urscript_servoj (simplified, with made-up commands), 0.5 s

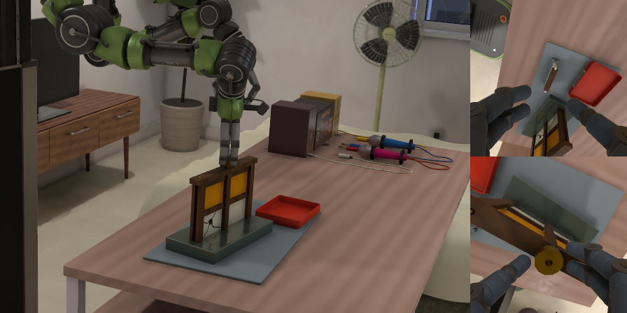R joints -12 39 52 36 -104 74, 642 -39 210, 2 -3 -100, 56 -83 3, 38, tips 0 -28 145, 12 27 147, -12 27 146. L joints 6 -3 121 -2 -76 -159, 501 243 263, 8 -19 -98, 92 39 0, 39, tips 0 29 146, 12 -27 147, -12 -27 147. Torso joints 843. Base. Camera 1440 -1504 700, -45 85 -28, 87 48 6
right: servoj([-0.2142, 0.6800, 0.9124, 0.6327, -1.8153, 1.2835])
right: rq_move(177)
right: set_thumb([0.000, -0.028, 0.145])
right: set_index([0.012, 0.027, 0.147])
right: set_middle([-0.012, 0.027, 0.146])
left: servoj([0.1101, -0.0590, 2.1098, -0.0316, -1.3251, -2.7814])
left: rq_move(176)
left: set_thumb([0.000, 0.029, 0.146])
left: set_index([0.012, -0.027, 0.147])
left: set_middle([-0.012, -0.027, 0.147])
set_torso([0.843])
set_base([0.000, 0.000, 0.0000])

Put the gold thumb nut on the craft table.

right: servoj([-0.2172, 0.4853, 1.2360, 0.5889, -1.3805, 2.0779])
right: rq_move(203)
right: set_thumb([0.000, -0.018, 0.146])
right: set_index([0.012, 0.022, 0.147])
right: set_middle([-0.012, 0.018, 0.147])
left: servoj([0.1097, -0.0576, 2.1076, -0.0322, -1.3247, -2.7812])
left: rq_move(174)
left: set_thumb([0.000, 0.030, 0.146])
left: set_index([0.012, -0.028, 0.147])
left: set_middle([-0.012, -0.028, 0.147])
set_base([0.000, 0.000, -0.0002])
